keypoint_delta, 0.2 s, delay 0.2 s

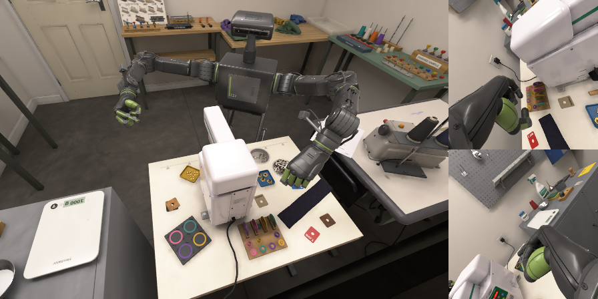R -288 471 565, 79 17 -59, -60 0 -80, 0, tips 21 44 80, 17 48 125, 6 44 74, -10 40 66, -22 39 60. L 239 531 365, 2 100 -3, 81 0 58, 13, tips 17 -27 107, 17 -67 108, 6 -44 74, -10 -40 67, -22 -39 60. Base. Camera 1515, 3 73 68, 100 -4 0

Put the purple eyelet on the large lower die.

R500500500500499501500499501t500500500i500500500m500500501r500500500l500500500 L500500500497500497504499503t500499499i499500500m500500499r500500500l500500500 B553496478
